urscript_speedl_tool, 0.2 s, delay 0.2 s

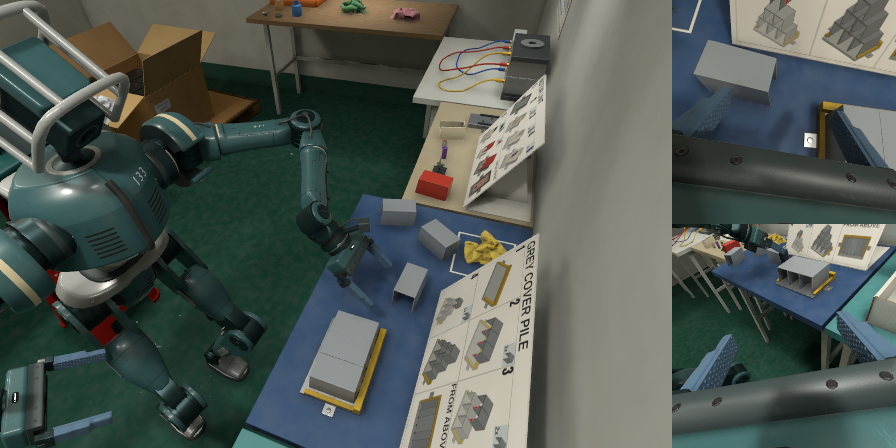R -411 625 278, 83 35 43, 47 -1 -88, 110. L 65 731 557, 66 68 -32, -43 0 -90, 110. Base. Camera 826, -3 70 72, 100 4 0

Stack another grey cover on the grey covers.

speedl(in_tool([0.000, 0.000, 0.000, 0.00, 0.00, 0.00]), a=5) # right
rq_move(0) # right
speedl(in_tool([0.016, -0.090, 0.022, 0.00, 0.00, 0.00]), a=5) # left
rq_move(0) # left
set_base([0.000, 0.000, 0.00])
